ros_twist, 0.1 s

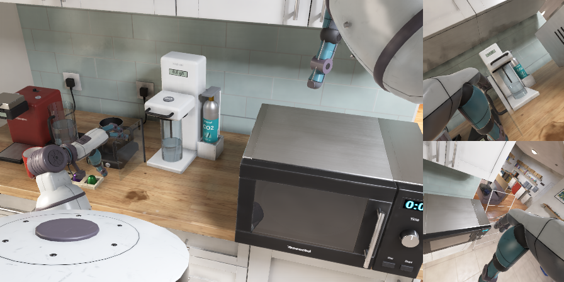R 598 61 624, 0 0 -100, 100 0 0, 119, tips 21 -14 152, 30 130 154, 6 130 155. L 399 789 130, 57 32 -75, -65 -38 -66, 119, tips 21 14 151, 30 -129 154, 6 -130 155. Camera 119 -321 822, 45 74 -50, 86 -50 2

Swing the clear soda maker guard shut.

right_twist: {linear: {x: 0.000, y: 0.001, z: 0.000}, angular: {x: 0.00, y: 0.00, z: 0.00}}
right_gripper: {position: 0.119}
right_thumb: {thumb_x: 0.000, thumb_y: 0.000, thumb_z: 0.000}
right_index: {index_x: 0.000, index_y: 0.000, index_z: 0.000}
right_middle: {middle_x: 0.000, middle_y: 0.000, middle_z: 0.000}
left_twist: {linear: {x: 0.097, y: -0.105, z: -0.006}, angular: {x: 0.12, y: -0.11, z: -0.23}}
left_gripper: {position: 0.119}
left_thumb: {thumb_x: 0.000, thumb_y: 0.000, thumb_z: 0.000}
left_index: {index_x: 0.000, index_y: 0.000, index_z: 0.000}
left_middle: {middle_x: 0.000, middle_y: 0.000, middle_z: 0.000}
